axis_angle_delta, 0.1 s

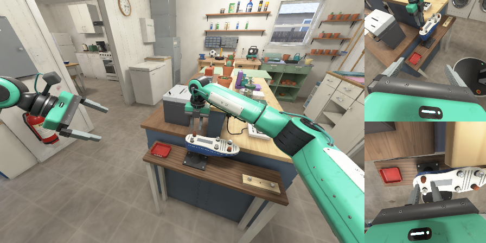R 678 0 234, 0 0 -100, -15 -99 0, 29. L 470 324 373, 41 -64 -65, -91 -26 -32, 110. Base. Camera 143 12 618, 83 9 -55, 11 -99 0

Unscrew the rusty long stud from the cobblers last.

right position: 0.0 0.1 -0.6
left position: 0.0 0.0 0.0
base: 0.0 0.0 0.0
